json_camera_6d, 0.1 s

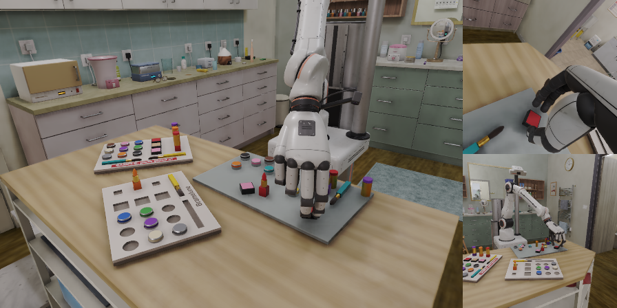R 174 104 674, 3 91 41, -19 41 -89, 40, tips 21 36 176, 34 97 178, 9 98 178, -14 57 94, -30 56 84. Base. Camera 421, -3 -91 -40
{"arm": {"position": [0.174, 0.104, 0.674], "rotation": [0.981, 0.049, -0.186, -0.190, 0.408, -0.893], "gripper": 0.040, "thumb": [0.021, 0.036, 0.176], "index": [0.034, 0.097, 0.178], "middle": [0.009, 0.098, 0.178], "ring": [-0.014, 0.057, 0.094], "little": [-0.030, 0.056, 0.084]}, "base": [0.000, 0.000, 0.000]}

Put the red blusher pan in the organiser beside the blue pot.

{"arm": {"position": [0.174, 0.113, 0.678], "rotation": [0.981, 0.049, -0.186, -0.190, 0.407, -0.894], "gripper": 0.038, "thumb": [0.021, 0.037, 0.176], "index": [0.034, 0.095, 0.178], "middle": [0.009, 0.095, 0.178], "ring": [-0.014, 0.057, 0.094], "little": [-0.030, 0.056, 0.084]}, "base": [0.000, 0.000, 0.000]}
